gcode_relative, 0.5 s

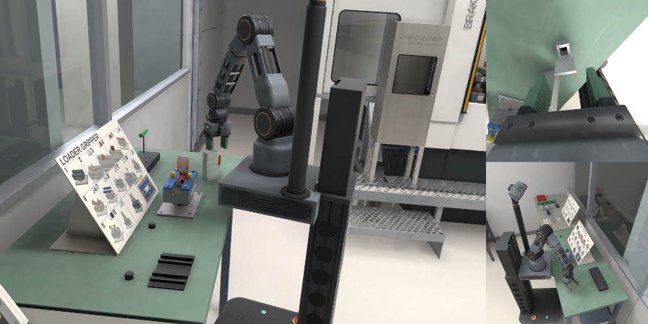R 340 -187 971, 0 -1 -100, -59 -81 0, 58. Base. Camera -263 1348 1516, 28 -89 -34, -94 -32 6

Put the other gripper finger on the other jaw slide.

G91 G1 X-0.1 Y4.4 Z-39.1 A0.5 B0.1 C0.5 S51.3
